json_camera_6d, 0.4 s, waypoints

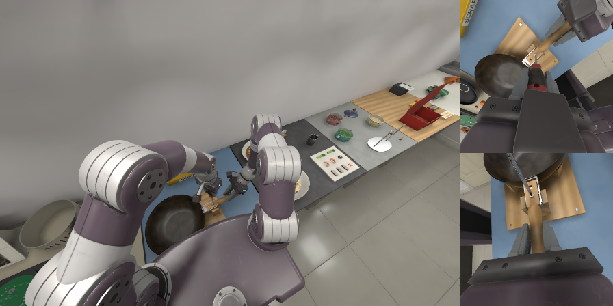R -12 230 810, -58 74 34, -42 -63 66, 27. L -83 168 674, 0 60 80, 87 40 -30, 33. Base. Camera 892, 0 -61 -79
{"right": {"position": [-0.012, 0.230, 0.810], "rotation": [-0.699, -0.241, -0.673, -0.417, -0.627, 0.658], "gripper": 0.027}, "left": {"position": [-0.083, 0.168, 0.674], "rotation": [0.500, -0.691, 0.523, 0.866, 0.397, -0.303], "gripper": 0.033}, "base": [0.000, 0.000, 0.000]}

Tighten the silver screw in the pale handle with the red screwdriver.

{"right": {"position": [-0.013, 0.230, 0.809], "rotation": [-0.699, -0.240, -0.674, -0.416, -0.629, 0.656], "gripper": 0.017}, "left": {"position": [-0.083, 0.174, 0.676], "rotation": [0.844, -0.428, 0.325, 0.537, 0.666, -0.518], "gripper": 0.024}, "base": [0.000, 0.000, 0.000]}
